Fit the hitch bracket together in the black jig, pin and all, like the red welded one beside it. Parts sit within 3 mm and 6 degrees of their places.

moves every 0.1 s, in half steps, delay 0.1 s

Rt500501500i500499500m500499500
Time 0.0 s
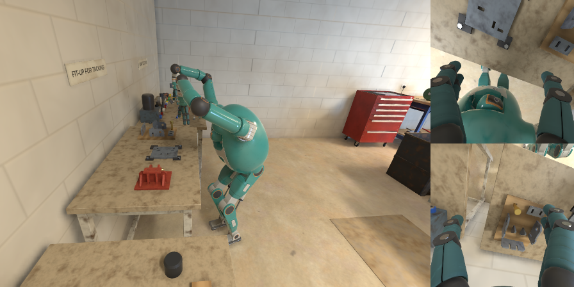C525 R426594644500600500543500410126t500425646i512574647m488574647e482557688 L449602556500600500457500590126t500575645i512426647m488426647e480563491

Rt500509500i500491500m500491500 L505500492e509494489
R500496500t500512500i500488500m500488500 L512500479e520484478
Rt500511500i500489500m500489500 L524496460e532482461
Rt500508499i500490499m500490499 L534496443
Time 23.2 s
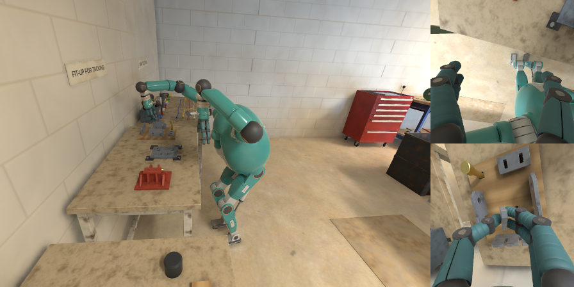C525 R392617603525595517485521403001t500492643i512510646m488511647e432567643 L484597482500600500470500595126t500575645i512426647m488426647e536574443

R517500447494536503500e501494490
R515500449494536503500
R515500449495536506500t500524486i500474485m500473485
R517498449495534506500
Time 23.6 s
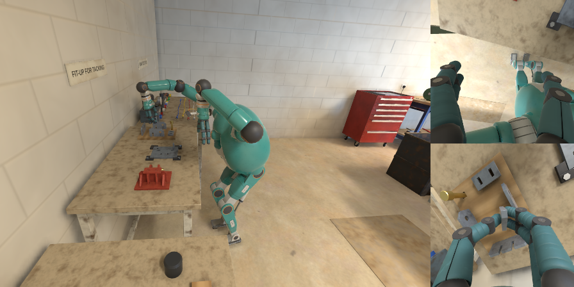C525 R396617592526596506459517410001t500492643i512510646m488511647e432566641 L484597482500600500470500595126t500575645i512426647m488426647e536574443

R517498449494534503500
R517500449494536503500
R517500449495536506500
R517498449493536505500
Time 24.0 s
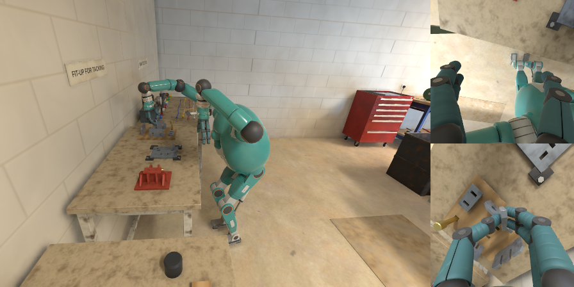C525 R399617580522597496436512424001t500492643i512510646m488511647e433564640 L484597482500600500470500595126t500575645i512426647m488426647e536574443

R517498449494536503500
R515500449496534504500
R515500447495534506500
R517500447493536505500
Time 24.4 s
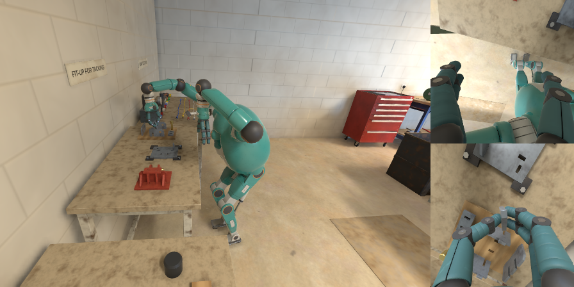C525 R403617568517598487418507443001t500492643i512510646m488511647e434563638 L484597482500600500470500595126t500575645i512426647m488426647e536574443

R517498449493536505500
R517498449496536504500e512480483
R517500447496536504500t500523487i500473484e512480479
R517502447493534505500e510482479
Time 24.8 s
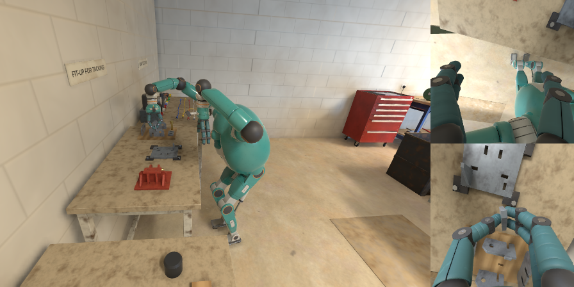C525 R406617557509598480405502468001t500492643i512510646m488511647e435559634 L484597482500600500470500595126t500575645i512426647m488426647e536574443

R517508449493534505500e510484479
R514534457496530504500e504494478
R511564467498524502500e496506478
R506578480498514502500e489518489
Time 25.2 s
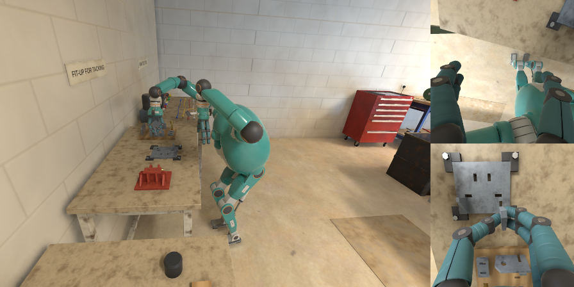C525 R409623546500597476400498491001t500492643i512510646m488511647e436558629 L484597482500600500470500595126t500575645i512426647m488426647e536574443

R503576494e487522493
R500560502
R500538500
R502518500
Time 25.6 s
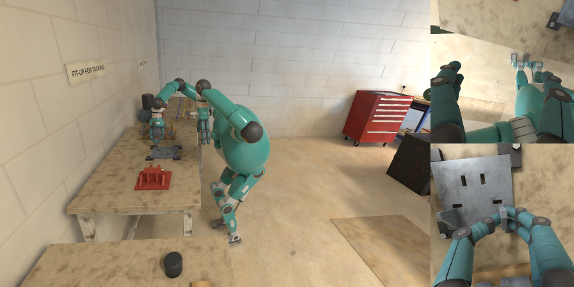C525 R410637545499597475400497495001t500492643i512510646m488511647e434562627 L484597482500600500470500595126t500575645i512426647m488426647e536574443

hold
hold
hold
Rt500523488m500473484
R500500500500500502500
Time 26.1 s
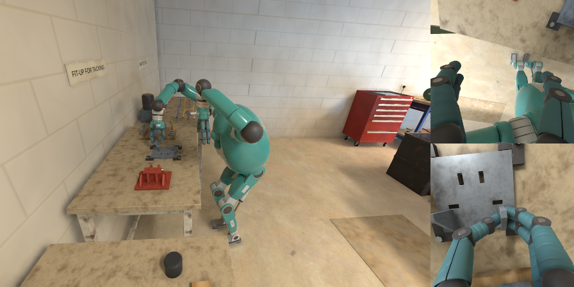C525 R410639545499597475400497495001t500492643i512510646m488511647e433562627 L484597482500600500470500595126t500575645i512426647m488426647e536574443

R500500500500502504500
R502502500
R502502498498500504500
R502502498498500504500
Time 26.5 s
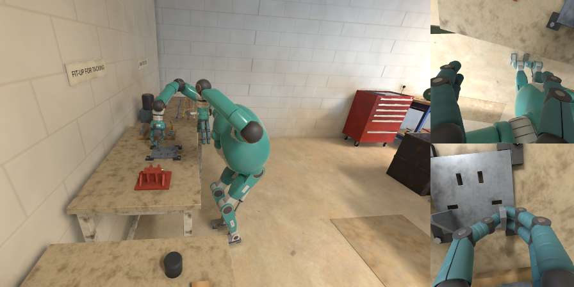C525 R410639545497597475400495496001t500491644i512510646m488510646e434562627 L484597482500600500470500595126t500575645i512426647m488426647e536574443

R500500500500500504500
R500500500
R502500498500502504500
R502502498500502504500
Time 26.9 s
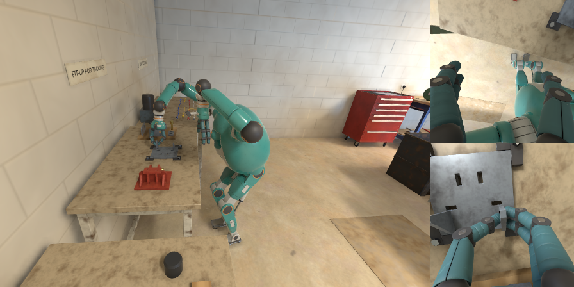C525 R410639544494596474400492496001t500491644i512510646m488510646e434561628 L484597482500600500470500595126t500575645i512426647m488426647e536574443

R502504500
R500508500
R500510500
R500510500
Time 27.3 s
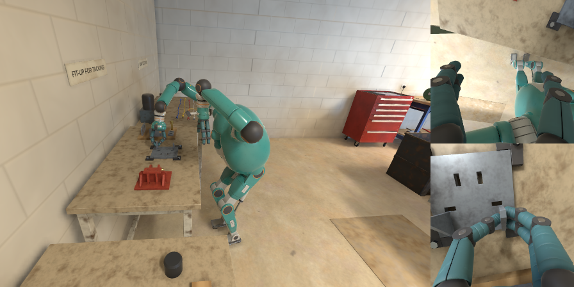C525 R410641544492596474400491497001t500491644i512510646m488510646e434561627 L484597482500600500470500595126t500575645i512426647m488426647e536574443

R500510500t500523488i500473483m500473484
R500510500
R500508500
hold
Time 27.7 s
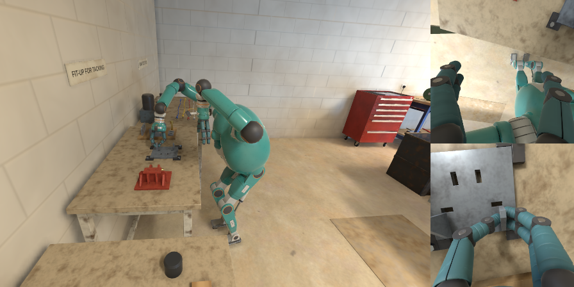C525 R410643544492596474400491497001t500491644i512509646m488510646e434562627 L484597482500600500470500595126t500575645i512426647m488426647e536574443

hold
Rt500512495i500485493m500486493
Rt500499500i500499500m500499500
Rt500498500i500501500m500501500
Rt500497500i500502500m500502500
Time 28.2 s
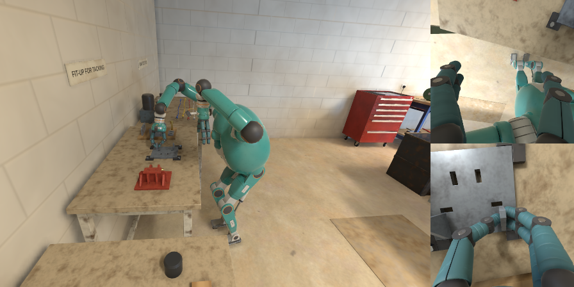C525 R410643544492596474400491497005t500489644i512511647m488512647e434562627 L484597482500600500470500595126t500575645i512426647m488426647e536574443

Rt500498500i500503500m500503500
hold
Rt500499500m500502500
Rt500498501i500502500
R500492500t500497501m500501500
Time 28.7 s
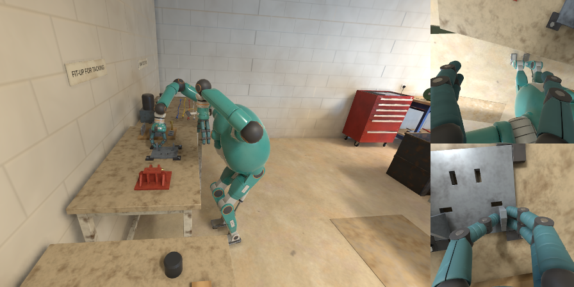C525 R410643544492596474400491497010t500487644i512514647m488514647e434562627 L484597482500600500470500595126t500575645i512426647m488426647e536574443

R500476500
R500454500i500501500e514478505
R500434500
R493420507t500497501i500502500m500502500
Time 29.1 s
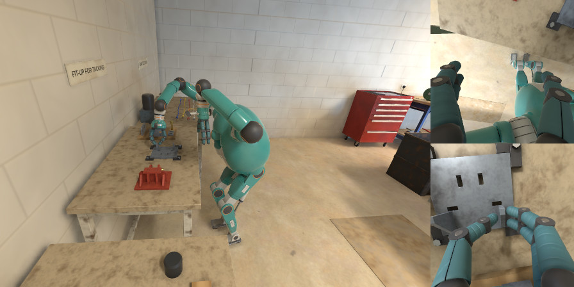C525 R410634544492596474400491497013t500485645i512515647m488515647e436558628 L484597482500600500470500595126t500575645i512426647m488426647e536574443

R484414521502500500500
R470434543506498499500t500498500e511484527
R453468570510498497500e503498536
R442494585510498497500e494512542
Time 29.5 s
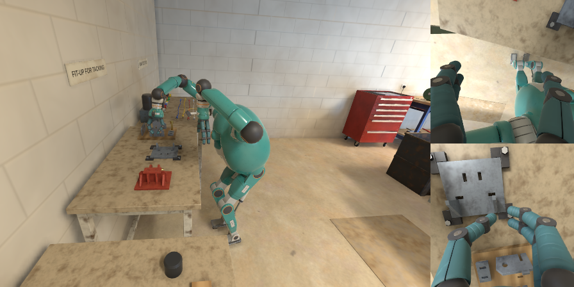C525 R404620554493597478400492495017t500482645i512517647m488517647e438555635 L484597482500600500470500595126t500575645i512426647m488426647e536574443

R439502589510498497500e494514540
R439504589512498497500
R439500589512498497500
R439502589512498497500
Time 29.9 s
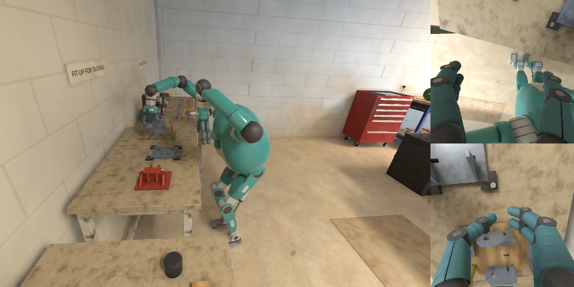C525 R393621571496599484400494493017t500482645i512517647m488517647e437558641 L484597482500600500470500595126t500575645i512426647m488426647e536574443

R440502587512498497500e496514518
R440502587512498497500e497512512
R442500587512498499500e493514507
R444502583512498499500e492518503
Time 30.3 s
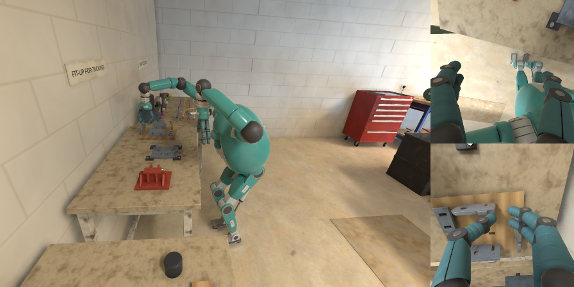C525 R378621593498600494400498491017t500482645i512517647m488517647e435563646 L484597482500600500470500595126t500575645i512426647m488426647e536574443

R448504577510498497500e490518497
R460510559508498499500
R477520532
R491522511
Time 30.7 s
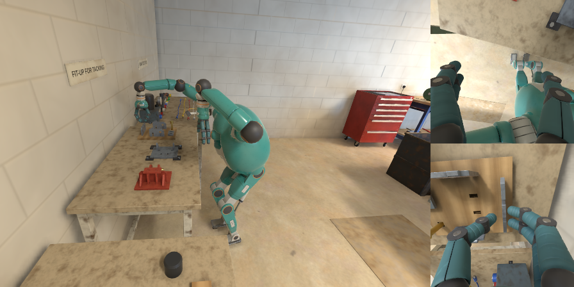C525 R370623605500600499401500490017t500482645i512517647m488517647e433566645 L484597482500600500470500595126t500575645i512426647m488426647e536574443

R498510502502500500500
hold
hold
R500500500
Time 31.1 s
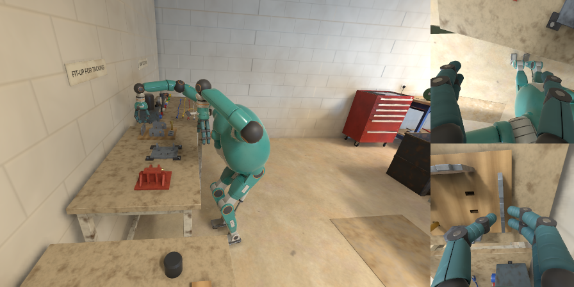C525 R369625606500600500401500490017t500482645i512517647m488517647e433567645 L484597482500600500470500595126t500575645i512426647m488426647e536574443

R500502500
R500510498
R502520498
R502536500
R500548500
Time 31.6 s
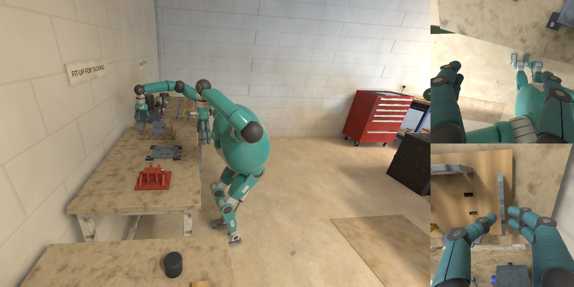C525 R369629606500600500401500490017t500482645i512517647m488517647e432568646 L484597482500600500470500595126t500575645i512426647m488426647e536574443

R500550500
R500542500
R500532500
R500522500e498502498
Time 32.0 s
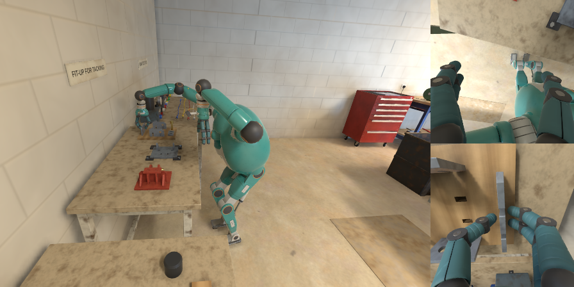C525 R369639606500600500401500490017t500482645i512517647m488517647e431572648 L484597482500600500470500595126t500575645i512426647m488426647e536574443

R500512500
hold
hold
Rt500504500i500495500m500495500
Rt500505500m500494500
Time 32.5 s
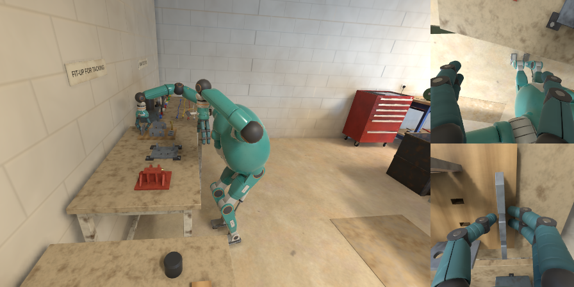C525 R369640606500600500401500490017t500482645i512517647m488517647e431572647 L484597482500600500470500595126t500575645i512426647m488426647e536574443

Ri500495500m500494500
Rt500505500i500494499m500494499
Rt500505500i500494499m500494499
Ri500495500m500499499
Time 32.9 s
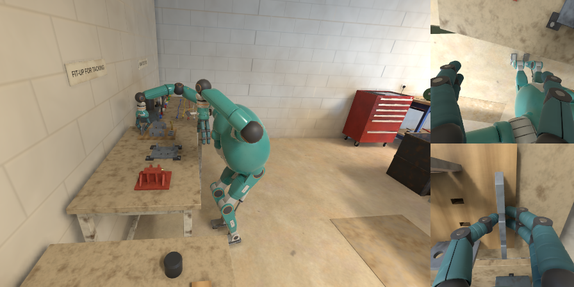C525 R369640606500600500401500490006t500488645i512511647m488511647e431572647 L484597482500600500470500595126t500575645i512426647m488426647e536574443

Rt500506497i500496498m500495498
Rt500518490i500486493m500485493
Rt500528482i500478487m500476487
Rt500530480i500476486m500475486
Rt500529481i500476487m500475487
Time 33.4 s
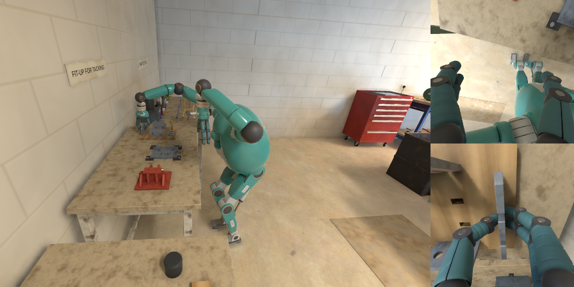C525 R369640606500600500401500490002t500490645i512509646m488509646e431572647 L484597482500600500470500595126t500575645i512426647m488426647e536574443

hold
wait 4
R502496500
hold
hold
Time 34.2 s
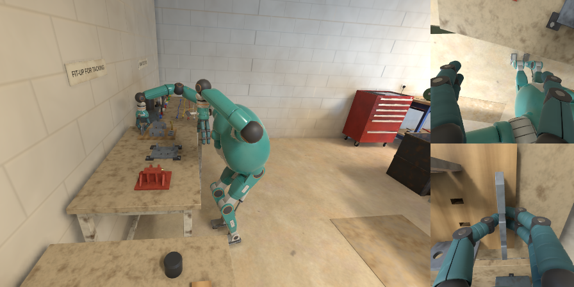C525 R369640606499600500401499490001t500490644i512509646m488509646e431572647 L484597482500600500470500595126t500575645i512426647m488426647e536574443

R500482498
R500464498
R500442498
R502426498500498500500
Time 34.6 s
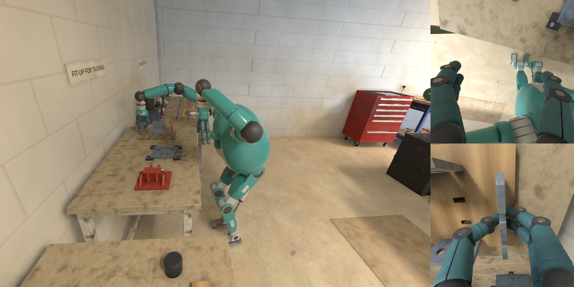C525 R369636606500600500401500490001t500491644i512509646m488509646e431570647 L484597482500600500470500595126t500575645i512426647m488426647e536574443

R509410491500494500500
R518406478500486500500e514464481
R530436461500476500500e514468483
R541470448500468500500e511478491
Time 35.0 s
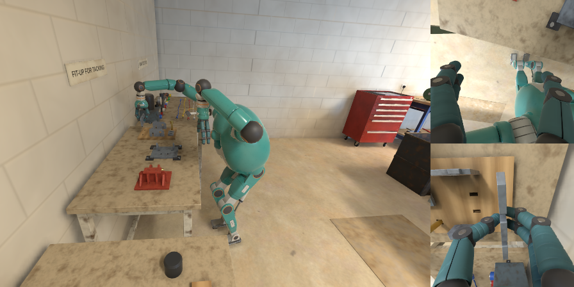C525 R372617603499600500402499482001t500491644i512509646m488509646e434563644 L484597482500600500470500595126t500575645i512426647m488426647e536574443

R545492444498464500500e508486497
R546496442498462500500e507488493
R546498442500462500500e503492488
R546496442500462500500e504490484
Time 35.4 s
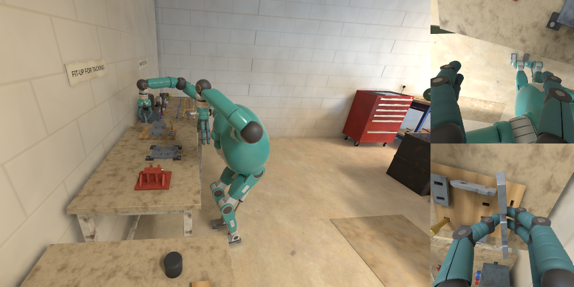C525 R382616590499600499410499456001t500491644i512509646m488509646e435561642 L484597482500600500470500595126t500575645i512426647m488426647e536574443

R546498442498464500500e504490484
R548498442498464500500e502492482
R547498444498462500500e502494482
R545498444498462500500e500496476
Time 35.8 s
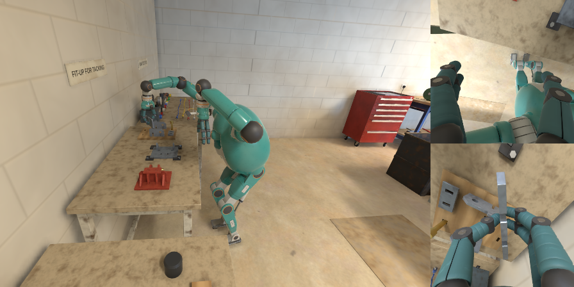C525 R392616578499600498426498433001t500491644i512509646m488509646e436559638 L484597482500600500470500595126t500575645i512426647m488426647e536574443

R546496442498464500500e501494472
R546496442500464500500e501496470
R546496442500464502500e501496468
R545498444500462500500e501498466
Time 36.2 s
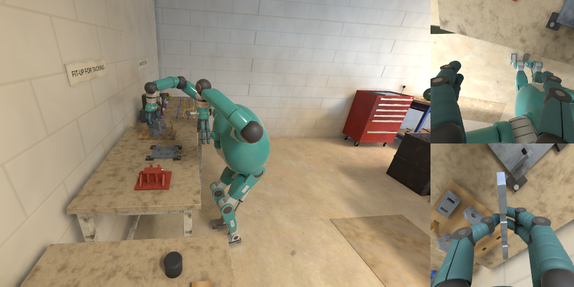C525 R402616565499600498448498415001t500491644i512509646m488509646e436558632 L484597482500600500470500595126t500575645i512426647m488426647e536574443

R545496444498462500500e503496464
R546498442498464500500e503498464
R546498442498464500500e504498458
R546496442498464500500
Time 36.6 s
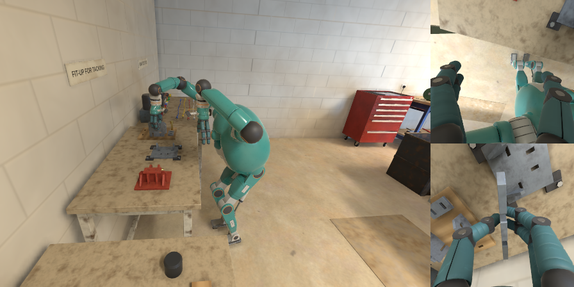C525 R412616552500600497474497403001t500491644i512509646m488509646e436558623 L484597482500600500470500595126t500575645i512426647m488426647e536574443

R545498444498464502500
R545502446498464502500
R538530457500468500500
R527560470500476500500e492522475
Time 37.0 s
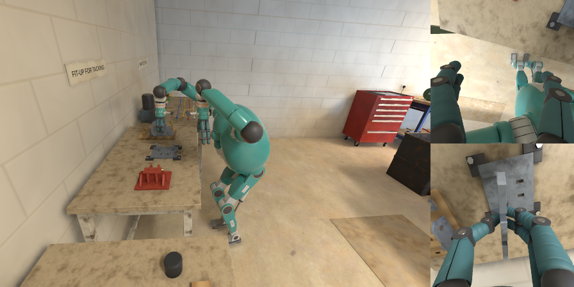C525 R420617541500600496498496400001t500491644i512509646m488509646e437558616 L484597482500600500470500595126t500575645i512426647m488426647e536574443

R513576489e487526491
R504574502e486524501
R501560508
R501540506
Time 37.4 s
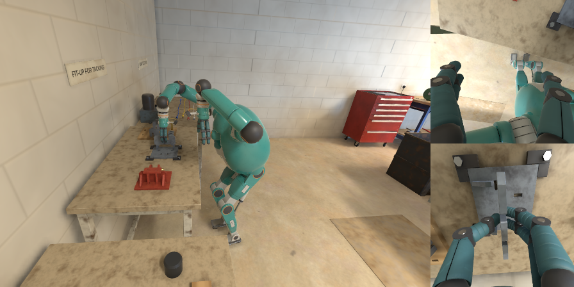C525 R424634538500600496509496400001t500491644i512509646m488509646e434565613 L484597482500600500470500595126t500575645i512426647m488426647e536574443

R500516502
R500502500500498500500
hold
hold
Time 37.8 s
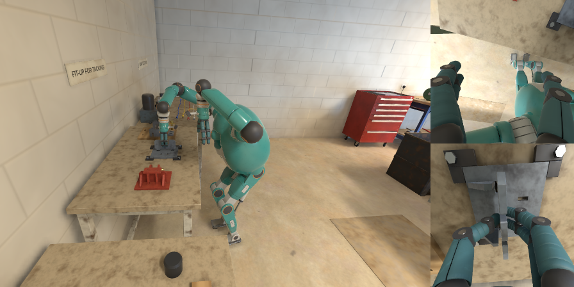C525 R424638538500600496510496401001t500491644i512509646m488509646e433566614 L484597482500600500470500595126t500575645i512426647m488426647e536574443

hold
R500498504498502500500
R497500506t500528483i500475487m500474486
R497502506496500502500
R500502504
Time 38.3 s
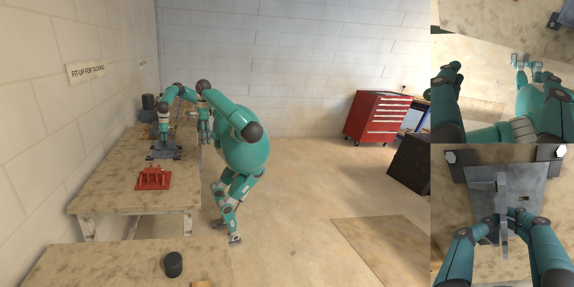C525 R424638539500600495509495401001t500491644i512509646m488509646e433567615 L484597482500600500470500595126t500575645i512426647m488426647e536574443

R499502506498500500500
R498502504498500500500
R498504502
R500506500
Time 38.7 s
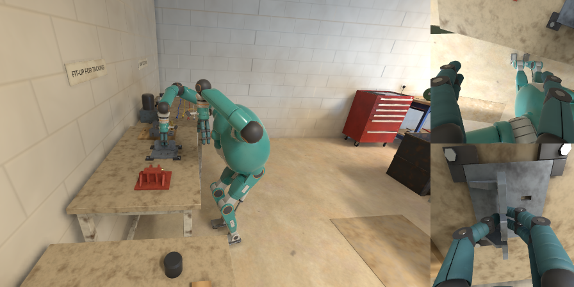C525 R423639540500600493509493401001t500490644i512509646m488509646e432567617 L484597482500600500470500595126t500575645i512426647m488426647e536574443

R502506500
R502508500
R500508500
R500506500
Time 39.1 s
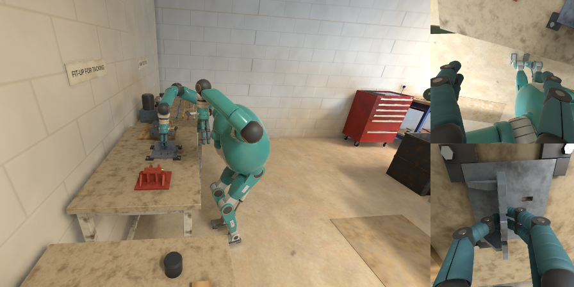C525 R423641540500600493509493401001t500490644i512509646m488509646e432568617 L484597482500600500470500595126t500575645i512426647m488426647e536574443

R500502500
hold
hold
R500498500
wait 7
R500500500t500520489i500482491m500482491
Rt500506497i500494498m500494498
Rt500499500i500501500m500501500
Rt500498500i500502500m500502500
Rt500497500i500503500m500503500
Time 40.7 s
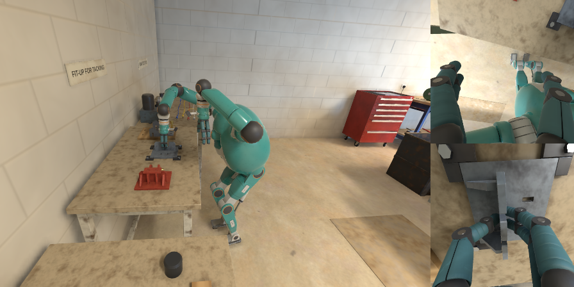C525 R423642540500600493509493401005t500488645i512510647m488510647e432568617 L484597482500600500470500595126t500575645i512426647m488426647e536574443

Rt500497500i500503500m500503500
Ri500503500
Ri500503500m500503500
R500498500t500499500
R500486500
